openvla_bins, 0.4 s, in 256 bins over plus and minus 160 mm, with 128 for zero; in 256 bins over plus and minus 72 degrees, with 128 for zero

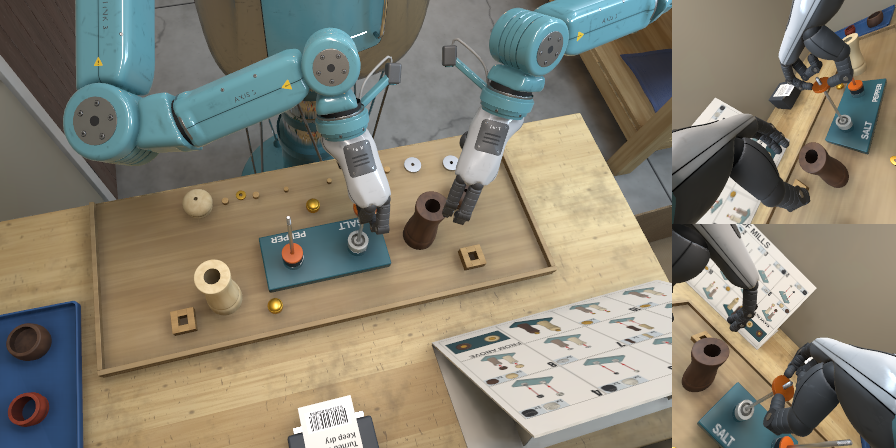R 42 -21 716, 0 42 91, 32 86 -40, 17, tips 17 24 106, 18 68 108, 6 45 63. L 180 -52 737, -4 41 91, 26 -88 40, 63, tips 15 -8 124, 23 -86 126, 6 -86 125. Base. Camera 819, 4 -41 -91

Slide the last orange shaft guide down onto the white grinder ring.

129 136 146 134 143 120 5 128 128 128 128 128 128 128 128 128 128 128 128 128 128 128 169 128 128 128 128 128 128 128 128 128 128 128 128
